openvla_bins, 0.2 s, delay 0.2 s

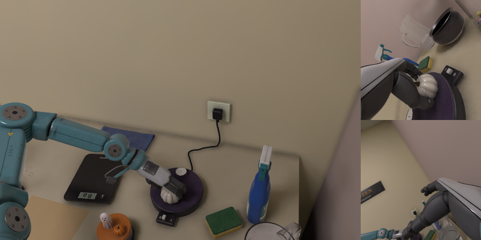R 73 332 341, -49 -50 72, 78 -62 9, 96, tips 15 -12 123, 21 106 124, 4 106 125. L -31 226 891, 40 65 65, -82 -8 57, 58, tips 15 -10 124, 22 -83 126, 4 -82 125. Camera 803, -7 -77 -63

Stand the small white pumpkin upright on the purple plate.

128 128 128 128 128 128 255 128 128 128 128 128 128 128 128 128 128 128 128 128 128 128 197 128 135 128 128 121 128 128 121 128
